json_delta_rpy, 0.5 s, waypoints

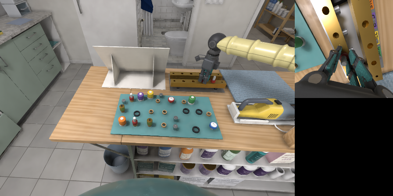R 814 -381 78, 0 0 -100, 74 -67 0, 23. Base. Camera 131 -4 626, 70 -3 -72, -4 -100 0

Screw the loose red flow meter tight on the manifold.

{"arm": {"position": {"x": 0.4, "y": 0.3, "z": -0.4}, "rotation": {"roll": 0.0, "pitch": 0.0, "yaw": 3.5}, "grip": 0.30}}
